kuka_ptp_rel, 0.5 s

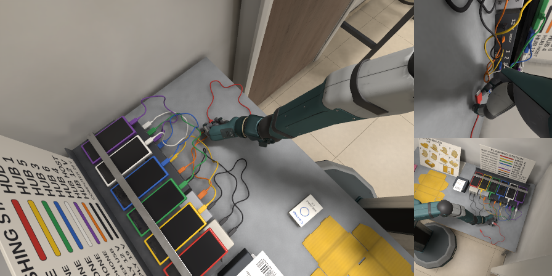R joints -31 83 79 -39 -63, 648 331 12, 73 -18 -66, 23 97 0, 13, tips 15 28 124, 15 68 125, 6 44 73. Torso joints 814. Base. Camera 418 501 719, 27 -16 -95, -64 -77 -5

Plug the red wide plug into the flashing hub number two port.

PTP_REL {A1 -0.28, A2 0.04, A3 0.80, A4 -0.83, A5 0.16}
GRIP(9.3)
SET_thumb({thumb_x 0.5, thumb_y 4.8, thumb_z -1.4})
SET_index({index_x 1.1, index_y -2.5, index_z -1.0})
SET_middle({middle_x 0.1, middle_y -0.1, middle_z 0.1})
